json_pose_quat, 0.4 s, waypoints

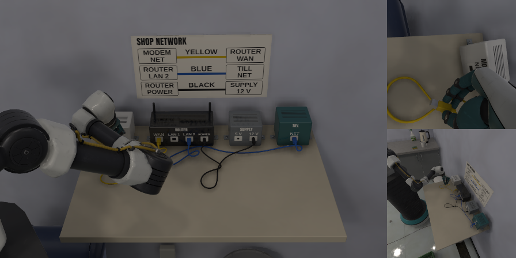R 355 -522 67, -35 -32 -88, 94 -6 -34, 8, tips 14 36 124, 24 59 125, 6 58 124, -10 43 56, -22 42 51. Base. Camera -747 -82 994, 68 -44 -59, -56 -83 -2
{"arm": {"position": [0.355, -0.522, 0.067], "rotation": [0.009, -0.688, -0.684, 0.242], "gripper": 0.008, "thumb": [0.014, 0.036, 0.124], "index": [0.024, 0.059, 0.125], "middle": [0.006, 0.058, 0.124], "ring": [-0.010, 0.043, 0.056], "little": [-0.022, 0.042, 0.051]}, "base": [0.000, 0.000, 0.000]}

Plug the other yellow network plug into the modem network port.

{"arm": {"position": [0.364, -0.513, 0.066], "rotation": [-0.023, -0.854, -0.495, 0.158], "gripper": 0.000, "thumb": [0.018, 0.060, 0.114], "index": [0.021, 0.046, 0.120], "middle": [0.005, 0.049, 0.120], "little": [-0.021, 0.041, 0.051]}}
